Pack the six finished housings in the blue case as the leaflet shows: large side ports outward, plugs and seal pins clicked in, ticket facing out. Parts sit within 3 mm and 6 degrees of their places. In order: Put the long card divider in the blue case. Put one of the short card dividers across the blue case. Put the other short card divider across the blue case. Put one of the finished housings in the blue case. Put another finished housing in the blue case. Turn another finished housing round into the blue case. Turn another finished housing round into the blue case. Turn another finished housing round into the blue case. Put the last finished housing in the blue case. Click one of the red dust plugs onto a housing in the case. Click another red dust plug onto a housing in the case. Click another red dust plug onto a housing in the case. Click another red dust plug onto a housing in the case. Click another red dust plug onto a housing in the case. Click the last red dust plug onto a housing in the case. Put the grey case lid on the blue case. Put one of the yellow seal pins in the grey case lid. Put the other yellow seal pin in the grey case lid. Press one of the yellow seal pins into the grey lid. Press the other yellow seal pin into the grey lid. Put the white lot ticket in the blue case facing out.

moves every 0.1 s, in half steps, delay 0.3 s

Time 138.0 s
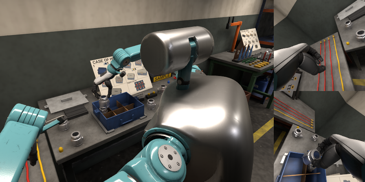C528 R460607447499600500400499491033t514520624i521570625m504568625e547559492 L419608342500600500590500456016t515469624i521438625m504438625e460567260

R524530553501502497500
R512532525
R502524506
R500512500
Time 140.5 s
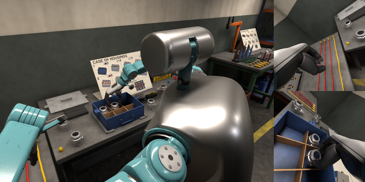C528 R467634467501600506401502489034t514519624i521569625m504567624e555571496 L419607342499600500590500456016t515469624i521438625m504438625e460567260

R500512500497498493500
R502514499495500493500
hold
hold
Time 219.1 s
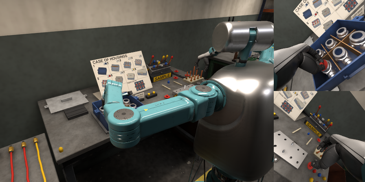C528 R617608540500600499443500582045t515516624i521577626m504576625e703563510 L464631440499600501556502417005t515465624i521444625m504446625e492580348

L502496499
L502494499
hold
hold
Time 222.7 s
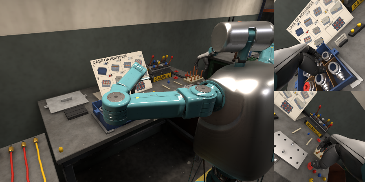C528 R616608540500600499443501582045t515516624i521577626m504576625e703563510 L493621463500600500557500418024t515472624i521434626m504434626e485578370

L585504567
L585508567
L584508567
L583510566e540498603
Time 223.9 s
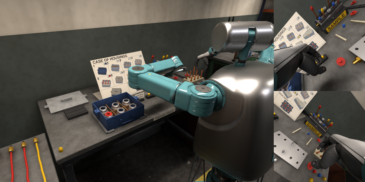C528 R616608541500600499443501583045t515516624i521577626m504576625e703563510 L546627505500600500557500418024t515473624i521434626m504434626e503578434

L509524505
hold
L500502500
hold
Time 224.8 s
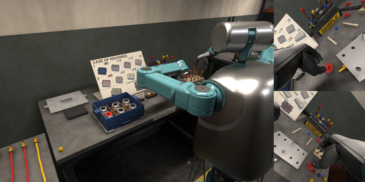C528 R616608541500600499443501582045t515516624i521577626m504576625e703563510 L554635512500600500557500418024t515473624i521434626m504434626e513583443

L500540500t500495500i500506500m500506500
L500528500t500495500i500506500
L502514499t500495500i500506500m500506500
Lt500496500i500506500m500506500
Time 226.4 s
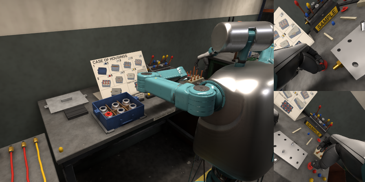C528 R616608540500600499443501582045t515516624i521577626m504576625e703563510 L555645512501600500557500418005t515465624i521445626m504445625e513589443

L500428500t501488496i500508497e496458500
L481420490e482456488
L447430472
L420446457
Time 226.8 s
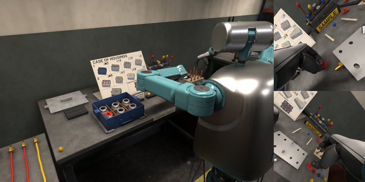C528 R616608541500600499443501582045t515516624i521577626m504576625e703563510 L554638512501600500557500418005t515465624i521445626m504445625e512583443

L406460450t502487496
L403472447t502485495i499509496m500505497e434484417
L402478445t502484494i499510496m500506497e437488409
L402482445t502483494i499511496e444492406
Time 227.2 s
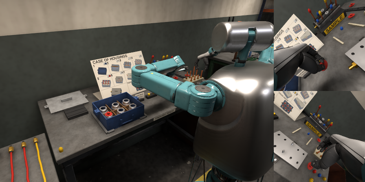C528 R616608541500600499443501582045t515516624i521577626m504576625e703563510 L545626507501600500557500418006t515465624i522445626m505445626e505578436

L400486446e453496405
L399484448i498511496e461498404
L400486446e470500404
L400488446e477502406
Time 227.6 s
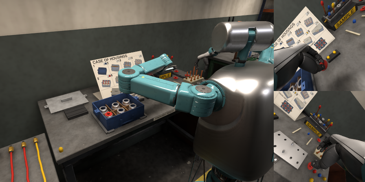C528 R616608540500600499443501582045t515516624i521577626m504576625e703563510 L525621495501600500557500418005t515465624i522445625m504445625e491576417

L400492446e483500405
L398492446
L398492446
L399496444
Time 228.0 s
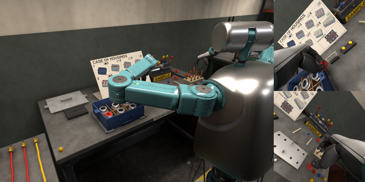C528 R616608540500600499443501582045t515516624i521577626m504576625e703563510 L504618484501600500557500418005t515465624i521445626m504445625e485576397

L399498444
L400502446
L400504446
L403510449
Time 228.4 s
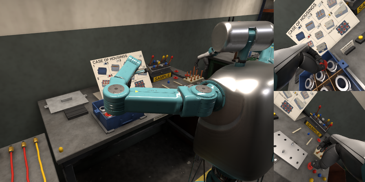C528 R616608541500600499443501582045t515516624i521577626m504576625e703563510 L480616470501600500557499418005t515465624i521445626m504445625e484577376

L412518454
L436526466
L466528479501500502500
L488524492
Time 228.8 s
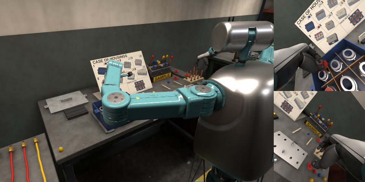C528 R616608540500600499443501582045t515516624i521577626m504576625e703563510 L459618459501600500557499418005t515465624i521445626m504445625e485579367

L497512499t502488497i499508497m500504498
hold
hold
hold
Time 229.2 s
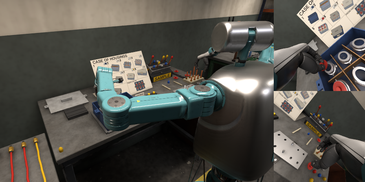C528 R616608540500600499443501582045t515516624i521577626m504576625e703563510 L453623455500600500556500417005t515465624i521445626m504445625e486580365

L502512499
L504522500
L504530498
L502530499
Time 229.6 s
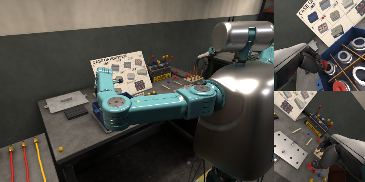C528 R616608541500600499443501582045t515516624i521577626m504576625e703563510 L453623456500600500557500418005t515465625i521445626m504445625e486580365

L500530500
L501528502e499498503
L502528499
L502530499499500498500
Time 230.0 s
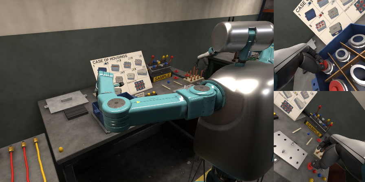C528 R616608540500600499443501582045t515516624i521577626m504576625e703563510 L453629455500600500557500418005t515465625i521445626m504445625e486582365

L502532499t502485495i500510497
L500528500t502484495i500511496m501505498
L500522500t502483494i500512495
L500512500
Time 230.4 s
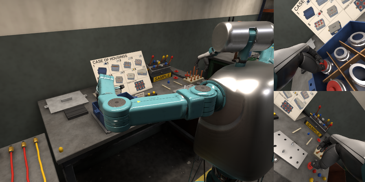C528 R617608540500600499443500582045t515516624i521577626m504576625e703563510 L453631456500600501557501418005t515465625i521445626m504445625e486581365

L500504500
L500496500
L502494499
Lt502486495i498508497
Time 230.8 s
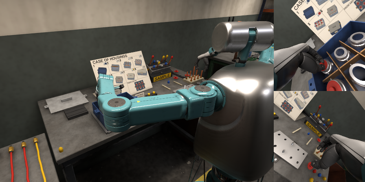C528 R616608540500600499443501582045t515516624i521577626m504576625e703563510 L453631456501600500557500418004t515465624i522447625m504445625e486581365

Lt502489497i498507498
hold
Li498508497
hold
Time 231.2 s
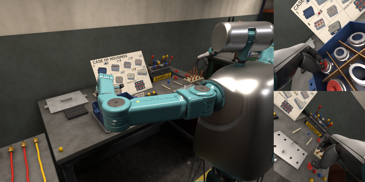C528 R616608541500600499443501582045t515516624i521577626m504576625e703563510 L453631455501600500557499418004t515465624i522447625m505444626e486581365

hold
R503504503500496500500t500506500i500494500m500495500 L498500501500496500500
R504506505500490500500t500511500i500489500m500490500 L498498501500492500500
R508510510500482500500t501506499i500496499m500499500 L499498503501490502500
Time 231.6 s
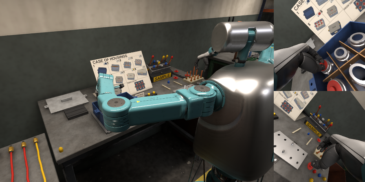C528 R616608541500600499443501582045t515516624i521577626m504576625e703563510 L453630455501600500557500418005t515465625i521446626m505445626e486581365

R512512513501474502500t501500500i500498500m500499500 L501498502501492502500
R515518516500468500500t500502500i500497500m500497500 L500506500
R518520518500466500500t500505499i500495499m500496499 L499510498t501491497i500506497m500504498
R518522518500464500500t501515497i499490498m500494499 Lt500497499i500502499m500501499
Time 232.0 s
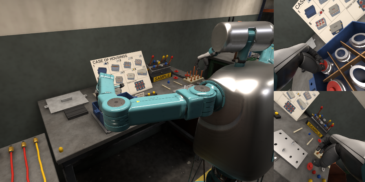C528 R617609542500600499436501577031t515524624i521569625m504571625e706566509 L453630456500600500561500421005t515466625i521446626m505445626e486581365

R516520519500464500500t500502500i500499500m500498500 Lt500501500i500499500m500499500
R516522519500464500500t500502500i500498500 L500504500t500502500i499499500m500499500
R516522519500462500500t500508498i500494498m500496499 Lt500502500i499498500m500498500
R516524519500462500500t500499500i500501500m500500501 Lt500503500i500498500m500497500
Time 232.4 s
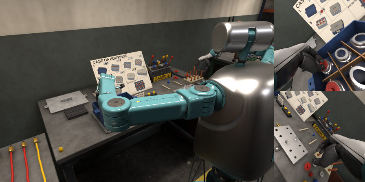C528 R621614546500600499419500558019t516531623i521563624m504567624e709571507 L453631456500600500562500421006t515466625i522446626m504444626e486581365

R516526519501464502500t499496501i500504501 L500500500t500506500i500493500m500493500
R516532517503468501500m500502501 L500488500t501509500i500488500m500490500
R513540516502472499500 L502472499t501509500i500488500m500493500
R508554510500482500500t500498501 L519452499t500502500i500495500m500497500
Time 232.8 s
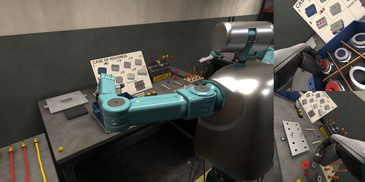C528 R624618549500600499407500538012t516535622i521560623m504564624e709572507 L453631456500600500562500421009t515467624i521444626m504442626e486581365

R503564503500492500500 L542442498t500498500i500501500
R502556499 L570440497500504500500t500496500
R500540500 L590448498
R499520498 L600456496497506499500
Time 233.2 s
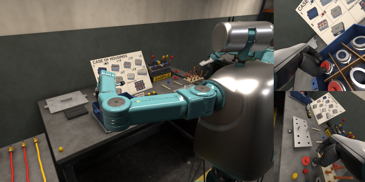C528 R626626552500600500402500519024t515528624i521566625m504566625e708574508 L454626455500600500562500421028t515476624i521432626m504434626e486580365

L604462496497506499500
R500500500 L598466497499506498500
L587472497
L566480499499504498500
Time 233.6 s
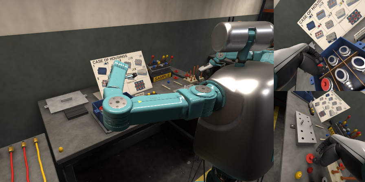C528 R627635552500600500402500518024t515527625i521566625m504566625e708576509 L474613455499600500559500419023t515472624i521435626m504434626e486577363

L543490500e498488512
L522494500500502500500
hold
hold
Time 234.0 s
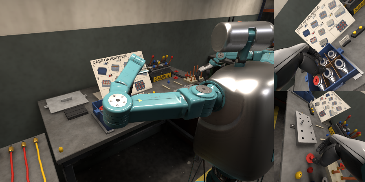C528 R627635552500600500402500518024t515527625i521566625m504566625e708576509 L490608454500600500557500418022t515472624i521435626m504434626e486576364

hold
hold
hold
hold
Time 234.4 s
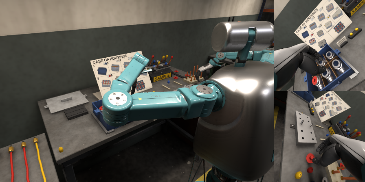C528 R627635552500600500402500518024t515527625i521566625m504566625e708576509 L492608454500600500556500417022t515472624i521435626m504434626e486575365

R499500498
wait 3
R501510502
R501520502
R500534500
R500542500t500504500i500498500m500497500
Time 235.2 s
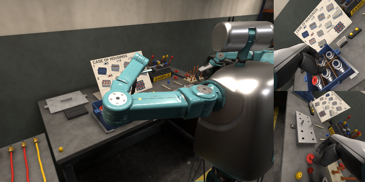C528 R627635552500600500402500518024t515527625i521566625m504566625e708576509 L492608454500600500556500417022t515472624i521435626m504434626e486575365

R500538500t500506500i500496500m500495500
R500526500t500506500i500496500m500495500
R500514500t500505500i500496500m500495500
Rt500505500i500496500m500495500
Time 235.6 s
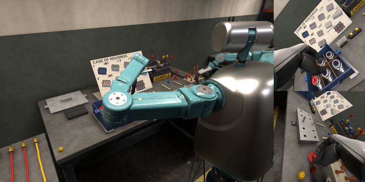C528 R627641552500600500402500518023t515528625i521566625m504566625e707577510 L492608454500600500556500417022t515472624i521435626m504434626e486575365

Rt500505500i500496500m500495500
Rt500506500i500495500m500495500
Rt500501499i500499500m500495500
Rm500497500
